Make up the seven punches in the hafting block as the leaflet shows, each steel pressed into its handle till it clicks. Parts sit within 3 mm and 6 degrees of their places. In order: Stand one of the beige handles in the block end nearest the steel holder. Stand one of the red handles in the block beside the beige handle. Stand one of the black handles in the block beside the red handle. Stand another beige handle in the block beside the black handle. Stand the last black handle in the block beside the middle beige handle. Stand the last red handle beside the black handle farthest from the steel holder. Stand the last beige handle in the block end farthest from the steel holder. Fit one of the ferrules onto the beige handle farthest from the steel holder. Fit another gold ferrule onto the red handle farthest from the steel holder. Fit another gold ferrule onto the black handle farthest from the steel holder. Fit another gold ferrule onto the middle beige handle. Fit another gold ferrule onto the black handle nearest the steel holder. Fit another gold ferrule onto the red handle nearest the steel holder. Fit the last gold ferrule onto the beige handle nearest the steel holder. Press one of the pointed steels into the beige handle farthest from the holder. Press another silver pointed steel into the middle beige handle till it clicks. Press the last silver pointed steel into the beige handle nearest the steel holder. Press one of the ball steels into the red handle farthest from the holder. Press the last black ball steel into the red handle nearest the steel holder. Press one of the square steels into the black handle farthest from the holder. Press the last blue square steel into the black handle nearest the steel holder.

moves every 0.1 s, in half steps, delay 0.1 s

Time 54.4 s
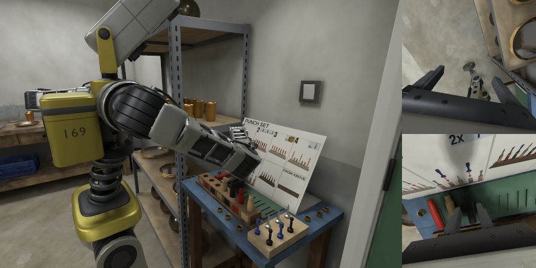C516 R537614452506600503550500413035e523559379 L384589506500600500600500492110e331524458

R497534501
R500522500
R501510498
R500504500
hold
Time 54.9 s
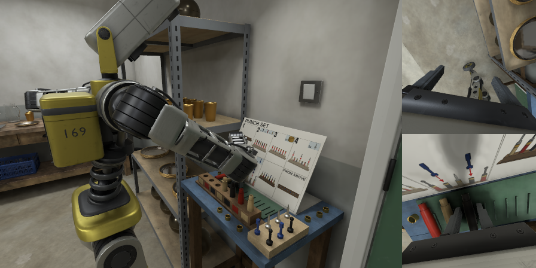C516 R537620452506600503550500413035e521560379 L384589506500600500600500492110e331524458

R500500500
R500500500500500500465
hold
hold
hold
R500496500
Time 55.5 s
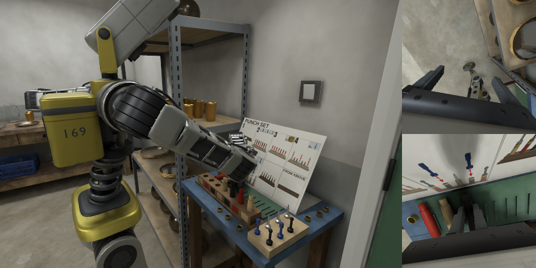C516 R537621452506600503550500413020e521560379 L384589506500600500600500492110e331524458

R500482500
R500466500503500499500
R497458497507500490500
R492458494513500479500
R486464492517498475500
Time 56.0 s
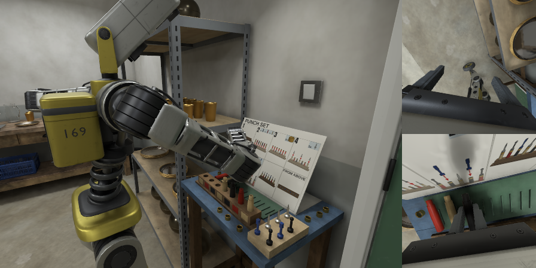C516 R536612451514599509550500413020e524560375 L384589506500600500600500492110e331524458

R486470492518498473500
R486474492519498471500
R484476491519498471500
R484476491519498471500
R484476491519496471500
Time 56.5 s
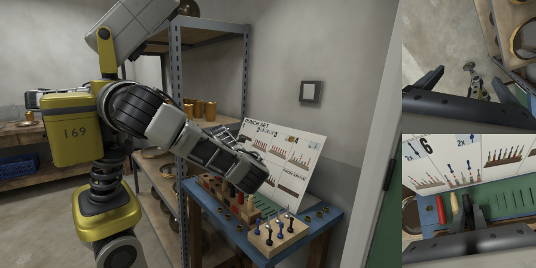C516 R532605449539588526552502415020e525562364 L384589506500600500600500492110e331524458

R486476492519496471500
R484478491519498471500
R484480491519498471500
R484480491519498471500
R484482491519498471500
